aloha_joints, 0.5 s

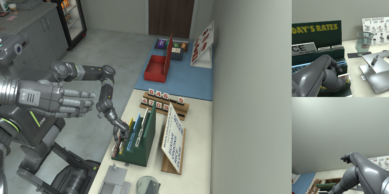R joints 112 38 -35 91 84 -101 87, 409 -154 730, 20 78 -60, 97 -23 3, 96, tips 15 -12 123, 21 106 124, 4 106 125, -13 107 122, -28 104 102. L joints 42 50 -67 129 21 -60 97, 399 71 146, 8 -55 -83, -99 -11 -3, 8, tips 15 -30 124, 15 -64 125, 6 -43 72, -10 -41 64, -22 -39 58. Torso joints 381. Base. Camera 710 -496 1106, -20 69 -70, 96 27 -1
[0.727, 0.868, -1.169, 2.257, 0.366, -1.051, 1.690, 0.09, 0.015, -0.030, 0.124, 0.015, -0.064, 0.125, 0.006, -0.043, 0.072, -0.010, -0.041, 0.064, -0.022, -0.039, 0.058, 1.960, 0.664, -0.608, 1.584, 1.464, -1.758, 1.523, 1.00, 0.015, -0.012, 0.123, 0.021, 0.106, 0.124, 0.004, 0.106, 0.125, -0.013, 0.107, 0.122, -0.028, 0.104, 0.102, 0.381, 0.000, 0.000, 0.000]

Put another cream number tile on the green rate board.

[0.870, 1.073, -1.048, 2.344, 0.667, -1.172, 1.646, 0.09, 0.015, -0.030, 0.124, 0.015, -0.063, 0.125, 0.006, -0.043, 0.073, -0.010, -0.040, 0.066, -0.022, -0.039, 0.059, 1.959, 0.664, -0.608, 1.585, 1.464, -1.758, 1.523, 1.00, 0.015, -0.012, 0.123, 0.021, 0.106, 0.124, 0.004, 0.106, 0.125, -0.013, 0.107, 0.122, -0.028, 0.104, 0.102, 0.381, 0.000, 0.000, 0.000]
